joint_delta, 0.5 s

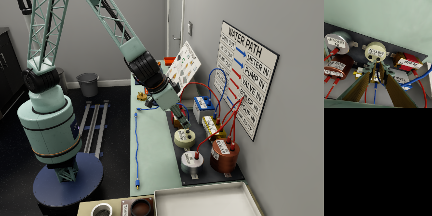R joints 38 30 110 51 30 -91, 750 -397 103, 50 11 -86, -18 98 2, 13. Torso joints 31. Camera 554 -1172 701, 10 83 -55, 99 -12 0

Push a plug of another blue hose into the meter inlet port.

R501509505519494478487
